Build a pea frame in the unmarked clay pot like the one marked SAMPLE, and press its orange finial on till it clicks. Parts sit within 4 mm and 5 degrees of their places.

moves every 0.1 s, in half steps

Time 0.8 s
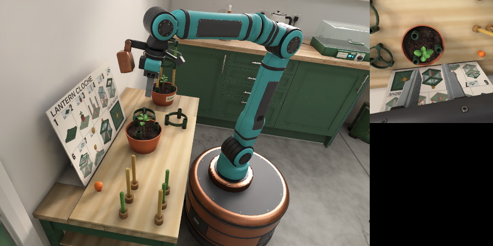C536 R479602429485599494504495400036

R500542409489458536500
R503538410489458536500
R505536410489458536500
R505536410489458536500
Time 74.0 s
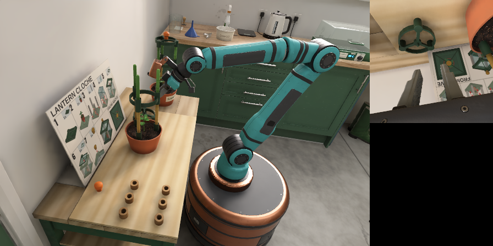C536 R480632478437578502495499400032

R458606550502520499500
R462584536502516499500
R473554520
hold
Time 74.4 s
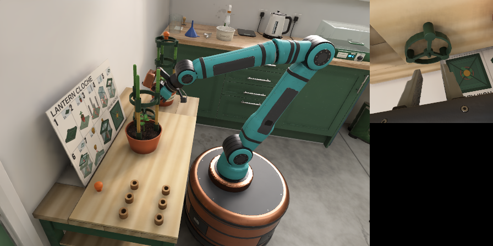C536 R474645483438578508487500401032

hold
hold
hold
R490512501
R479528505
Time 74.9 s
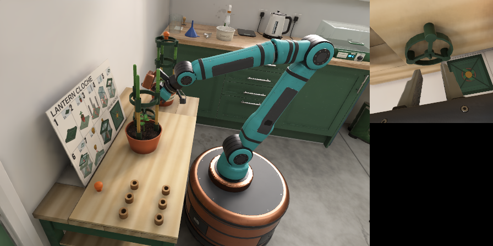C536 R474646484438578508486500401032

R467544507499500498500
R460550507
R464544506
R472536503
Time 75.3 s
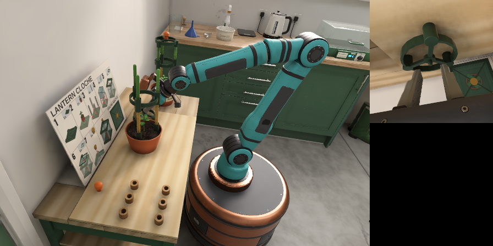C536 R468653485439579508486500401032

R482524502
R488516502
hold
R496504501
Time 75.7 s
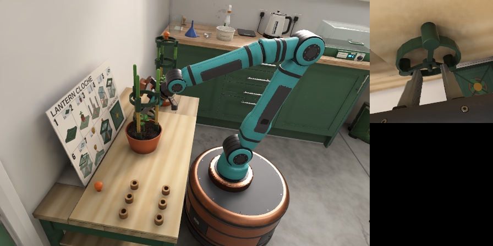C536 R465657485439579508486500401032

R500502500
hold
R502498499500500500468
R502498499
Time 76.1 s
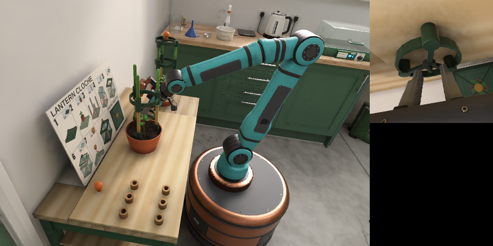C536 R465657485439579508486500401019

hold
hold
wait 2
R502476499
R502450499500498500500
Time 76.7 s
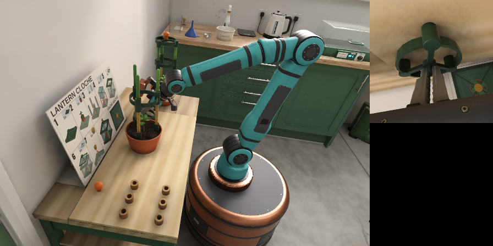C536 R465657485439579508486500401006

R504414499500492500500
R505384496501488502500
R506364494501482502500
R509352490501480502500
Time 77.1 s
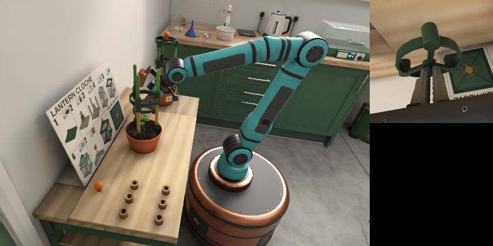C536 R466642485438578505491500400006

R513350487500478500500
R515348482500476500500
R518348479500474500500
R519348474500472500500
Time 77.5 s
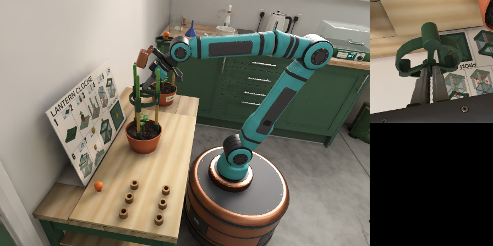C536 R467619482438579498503500400006

R521350468498472501500
R522350461498470501500
R524354452498470501500
R525356445500470500500
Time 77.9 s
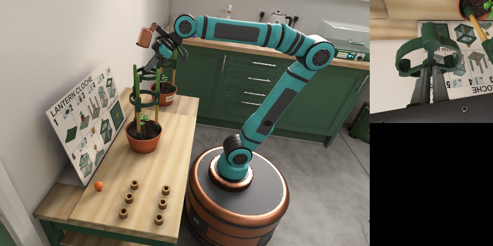C536 R470597477439579488519500402006

R526364434500470500500
R524370422500472500500
R519380407500472500500
R513394392500474500500
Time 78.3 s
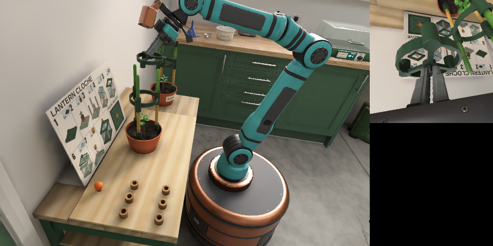C536 R474577466442579480533500406006

R506416375498474501500
R498440365498476501500
R490470368498480501500
R484496381498482501500
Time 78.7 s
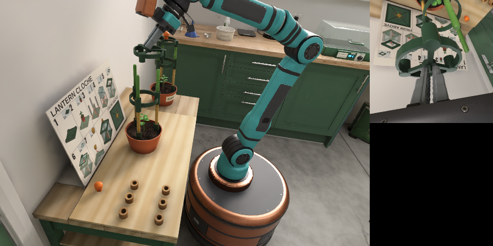C536 R474566447445579473545501411006

R486518410
R491528442498492501500
R496526470
hold
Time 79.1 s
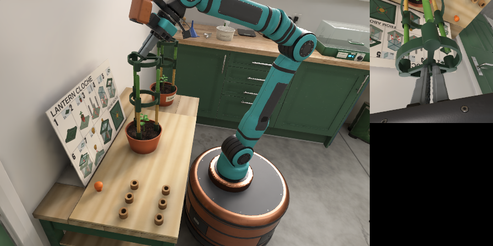C536 R472569435446579469550500413006

hold
hold
hold
hold
R503500501
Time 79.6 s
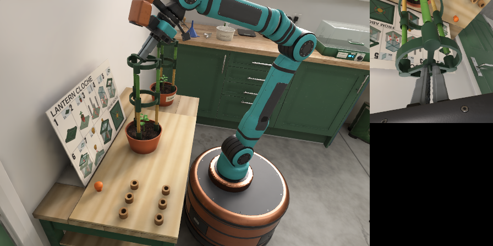C536 R472570435446578469550500413006

R503504501
R504508501
R504512501
R504514501
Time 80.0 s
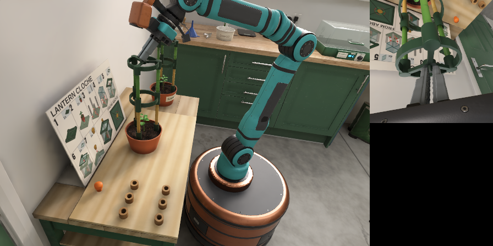C536 R472571435446578469550500413007

R503514501
R503514501
R502514499
R502514499
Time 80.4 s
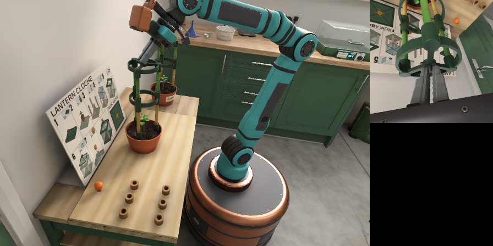C536 R472574435446578469550500413007

R502514499
R503514501
R503514501
R503514501
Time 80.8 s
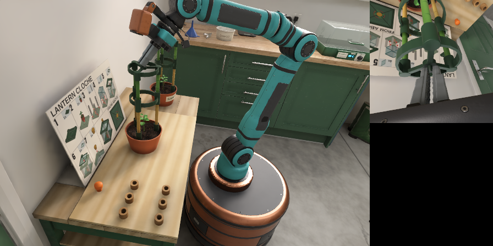C536 R472576435446578469550500413007

R502514499
R502510499
hold
hold
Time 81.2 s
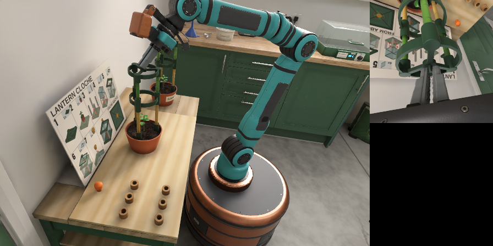C536 R472578435446578469550500413007

hold
R503500501499500498522
hold
hold
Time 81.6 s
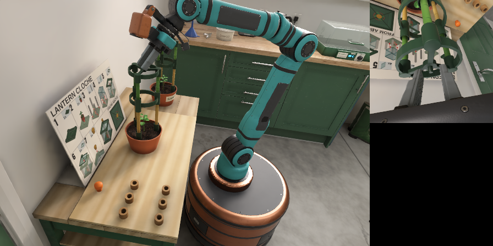C536 R472578435447579469550499413029

R502498499
R504494501
R515478507
R525462512
R534452514
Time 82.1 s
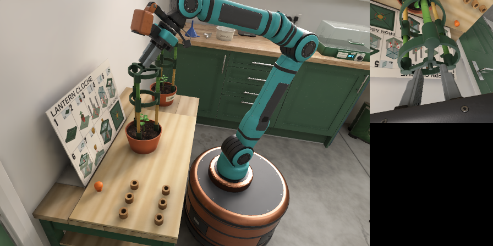C536 R474575436447579469550499413029

R539454501
R546462474501498502500
R552472442501498502523
R553492408
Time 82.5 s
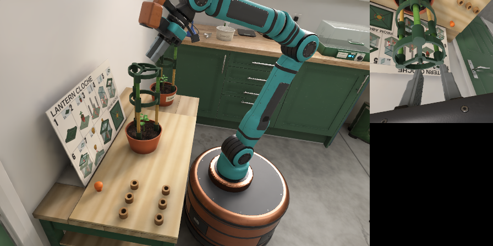C536 R480570432447579469550500414029

R547516384
R532544373500498500500
R518568373498496501500
R501588381
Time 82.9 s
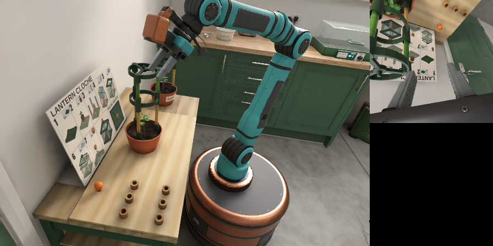C536 R485576414447578469551500414052

R488604392
R476616405499496503500
R465624417
R458626428499496503500
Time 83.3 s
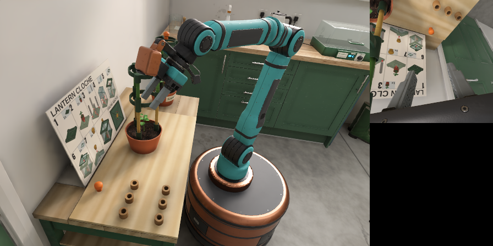C536 R481594399446578467552500415052

R451628437
R445630445498496501500
R441630453498496501500
R439630458499496503500
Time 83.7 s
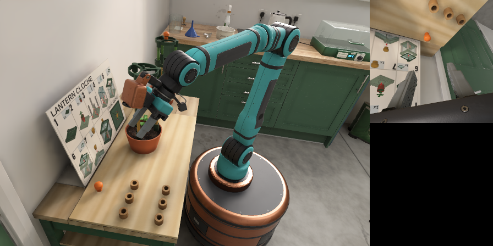C536 R472614390447577466554500416052

R436630463
R433632466499498503500
R430628469
R430624474498498501500
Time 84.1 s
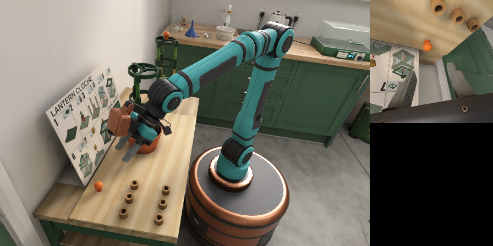C536 R461635384446577465555500416052

R434612474
R443594477498498501500
R457568481
R475540488
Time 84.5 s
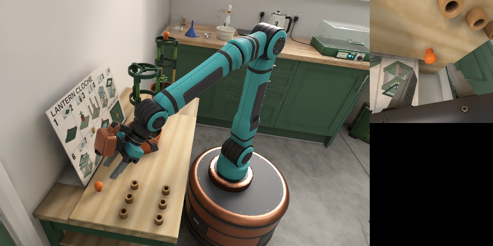C536 R452649380447577464556500417052

hold
hold
hold
hold
R490510495501500502500
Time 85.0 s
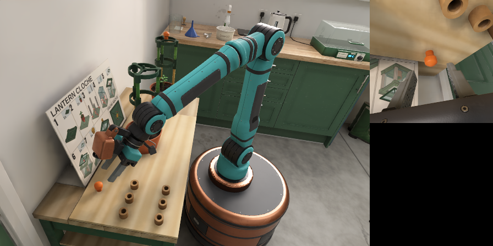C536 R451651380447576464556500417052

R479524488
R468540481
R465546478
R469542479
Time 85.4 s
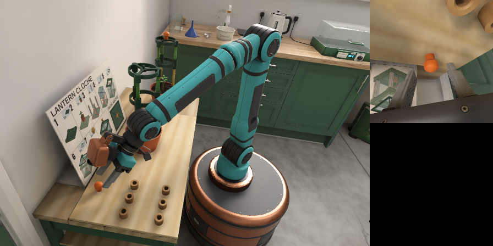C536 R447657377446576464556500417052

R475532483
R483522489
R489514493
R494508496
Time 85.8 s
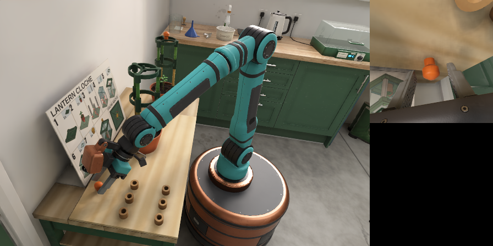C536 R444661375446576464556500417052

hold
hold
hold
R503496501498500501460
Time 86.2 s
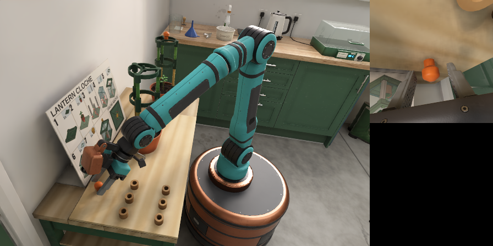C536 R443662375446576464556500417052

R503496501498500501460
R503496501498500501460
R503498501500500500472
hold
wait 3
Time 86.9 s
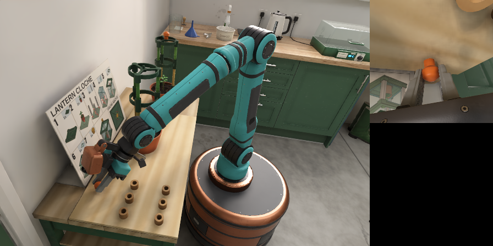C536 R443662375446576464556500417025

R503474501
R505446502
R510406505
R519376506500502500500
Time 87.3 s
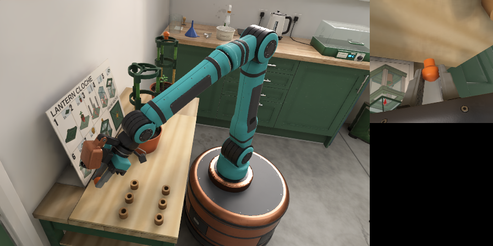C536 R444654375446576464556500417025

R525354512500504500500
R532346519500506500500
R534342526501508502500
R537344534500508500500
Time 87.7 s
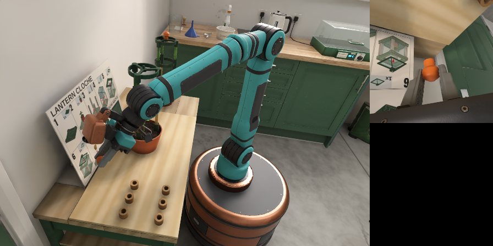C536 R448631377445576466553500415025

R538346542500508500500
R538350550500508500500
R541352558500508500500
R542356566500508500500
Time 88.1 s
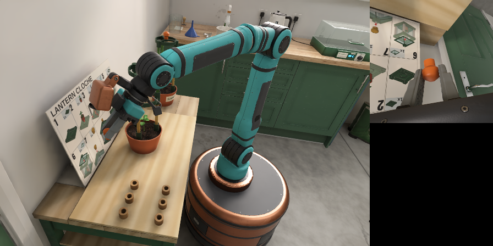C536 R454608385444576468550500413025

R543362576500508500500
R544366584500508500500
R545372592500508500500
R545380601500508500500
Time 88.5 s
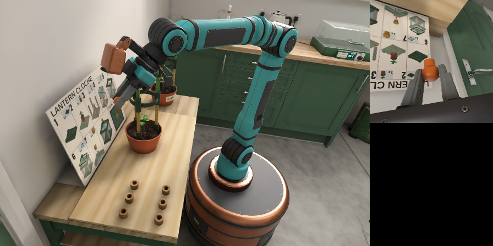C536 R460588397443576470546500411025

R545388611500508500500
R546400620500508500500
R545412630501508502500
R544428635503508501500
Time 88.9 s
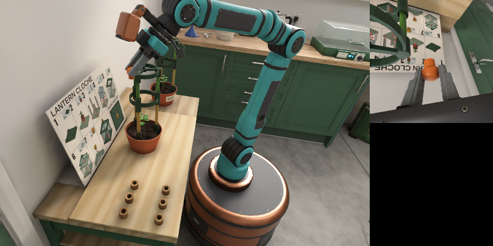C536 R467573416441576472542500409025

R539450631
R534470617502506499500
R524494589
R516512558
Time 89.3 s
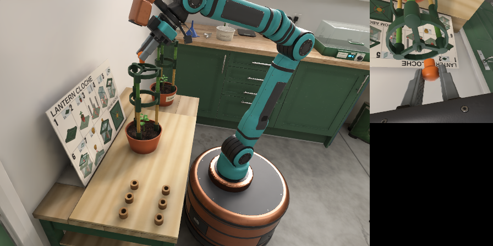C536 R472569433441576474540500408025

R509514531
R505510513
hold
hold
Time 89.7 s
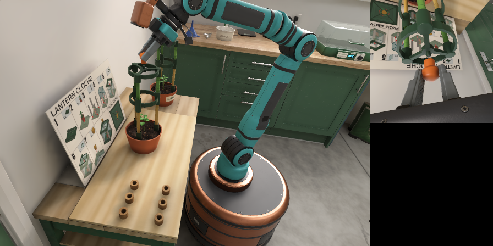C536 R472571436441576475540500408025

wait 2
R502500499498502501500
R501502497
R501506497496504499500
R502510499
